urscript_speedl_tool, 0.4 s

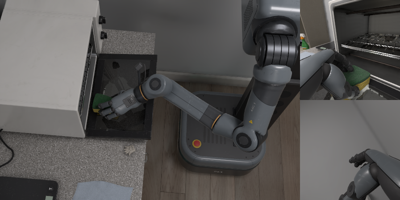R -38 927 1001, -64 14 -76, -73 -43 54, 96, tips 17 -13 122, 29 106 124, 6 107 125, -18 107 121. L -101 1376 650, -55 79 28, 65 20 73, 41, tips 17 -19 124, 26 -74 124, 6 -79 125, -15 -72 121. Camera 2312, 4 90 43, 100 -4 0

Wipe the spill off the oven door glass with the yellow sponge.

speedl(in_tool([0.000, 0.000, 0.000, 0.00, 0.00, 0.00]), a=5) # right
rq_move(0) # right
set_thumb([0.000, 0.000, 0.000]) # right
set_index([0.000, 0.000, 0.000]) # right
set_middle([0.000, 0.000, 0.000]) # right
set_ring([0.000, 0.000, 0.000]) # right
speedl(in_tool([0.031, 0.043, 0.014, 0.00, 0.00, 0.00]), a=5) # left
rq_move(188) # left
set_thumb([0.000, 0.013, 0.001]) # left
set_index([0.000, -0.003, 0.000]) # left
set_middle([0.000, 0.000, 0.000]) # left
set_ring([0.000, 0.000, 0.000]) # left
